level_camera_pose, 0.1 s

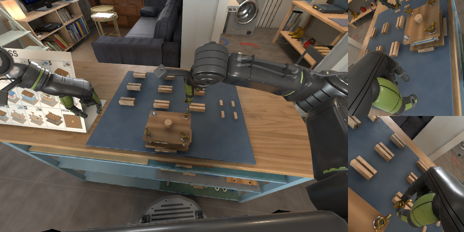R 54 342 360, 1 100 2, -6 -2 100, 5, tips 15 32 125, 16 58 126, 7 44 67, -10 42 59, -22 41 54. L -268 335 284, 0 100 -1, -92 -1 -40, 15, tips 15 -26 124, 15 -68 126, 6 -43 74, -10 -40 66, -22 -39 59. Base. Head -4 51. Camera 481, 0 78 63, 100 0 0
R513586340501600502494498600005t500500500i500500500m500500500r500500500l500500500 L433584321500600499408499460015t500500500i500500500m500500500r500500500l500500500 B500500500 E500500

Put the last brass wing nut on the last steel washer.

R500586338500600503494497600000t501508498i501492498r500500499 Lt500500499
